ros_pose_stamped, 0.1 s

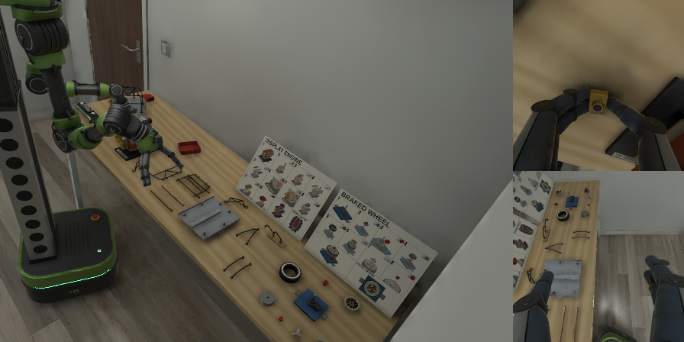R 401 -605 341, 30 -57 -77, -88 -47 0, 126, tips 0 -75 146, 12 74 147, -12 74 147. L 366 164 18, -7 -6 -100, 70 -72 0, 20, tips 0 18 145, 12 -19 146, -12 -19 146. Base. Camera 185 -1602 1153, 40 69 -60, 91 -39 16
right_pose: {position: {x: 0.4009, y: -0.6053, z: 0.3407}, orientation: {x: 0.806, y: -0.484, z: 0.294, w: 0.174}}
right_gripper: {position: 0.1261}
right_thumb: {thumb_x: 0.0000, thumb_y: -0.0749, thumb_z: 0.1456}
right_index: {index_x: 0.0115, index_y: 0.0737, index_z: 0.1467}
right_middle: {middle_x: -0.0115, middle_y: 0.0737, middle_z: 0.1467}
left_pose: {position: {x: 0.3665, y: 0.1637, z: 0.0177}, orientation: {x: 0.926, y: 0.375, z: -0.042, w: 0.016}}
left_gripper: {position: 0.0196}
left_thumb: {thumb_x: 0.0000, thumb_y: 0.0180, thumb_z: 0.1445}
left_index: {index_x: 0.0115, index_y: -0.0188, index_z: 0.1462}
left_middle: {middle_x: -0.0115, middle_y: -0.0187, middle_z: 0.1464}
base: {forward: 0.0000, left: 0.0000, turn_left: 0.000}

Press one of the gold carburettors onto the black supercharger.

right_pose: {position: {x: 0.4009, y: -0.6053, z: 0.3409}, orientation: {x: 0.806, y: -0.484, z: 0.294, w: 0.174}}
right_thumb: {thumb_x: 0.0000, thumb_y: -0.0748, thumb_z: 0.1456}
right_index: {index_x: 0.0115, index_y: 0.0736, index_z: 0.1468}
right_middle: {middle_x: -0.0115, middle_y: 0.0736, middle_z: 0.1468}
left_pose: {position: {x: 0.3666, y: 0.1636, z: 0.0183}, orientation: {x: 0.926, y: 0.375, z: -0.042, w: 0.016}}
left_gripper: {position: 0.0039}
left_thumb: {thumb_x: 0.0000, thumb_y: 0.0032, thumb_z: 0.1387}
left_index: {index_x: 0.0115, index_y: -0.0067, index_z: 0.1415}
left_middle: {middle_x: -0.0115, middle_y: -0.0061, middle_z: 0.1416}
base: {forward: 0.0000, left: 0.0001, turn_left: 0.000}
